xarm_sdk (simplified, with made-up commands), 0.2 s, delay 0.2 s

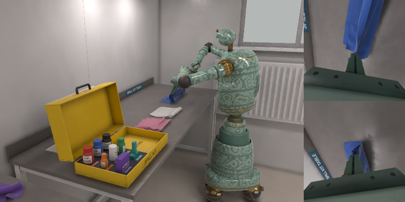R 493 -130 95, 48 0 -88, -88 0 -48, 3. L 491 180 94, 48 1 -88, -88 -1 -48, 2. Base. Camera -260 2138 667, 41 -86 -30, -90 -43 -1
right.set_servo_cartesian([492.6, -130.2, 94.7, -151.2, -0.1, -90.1])
right.set_gripper_position(26)
left.set_servo_cartesian([491.0, 180.4, 94.5, -151.3, 0.4, -89.4])
left.set_gripper_position(19)
base.move(0.0, 0.0, 0.0)

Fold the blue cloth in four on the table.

right.set_servo_cartesian([466.4, -129.2, 66.4, -150.2, 0.0, -90.3])
right.set_gripper_position(1)
left.set_servo_cartesian([465.3, 181.3, 66.1, -150.3, 0.3, -89.4])
left.set_gripper_position(0)
base.move(0.0, -0.2, 0.0)
